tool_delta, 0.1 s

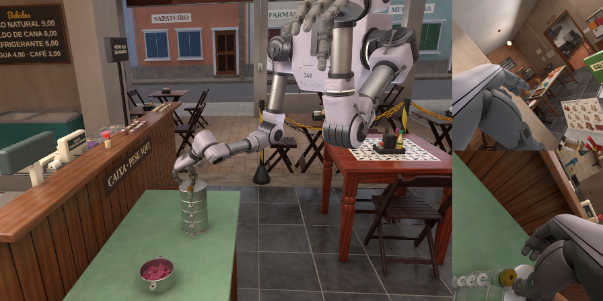R -185 550 1265, 5 95 31, -99 1 14, 37, tips 15 21 124, 23 72 125, 5 73 125, -11 40 66, -27 38 60. L 151 13 627, -41 82 -40, 62 57 54, 96, tips 15 12 123, 26 -105 124, 5 -106 125, -16 -106 122, -40 -102 103. Base. Camera 1601, -1 31 95, 100 3 0

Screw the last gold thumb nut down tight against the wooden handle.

R500498501494500484499t500500500i500500500m500500500r500500500l500500500 L500500500500500500500 B500500500
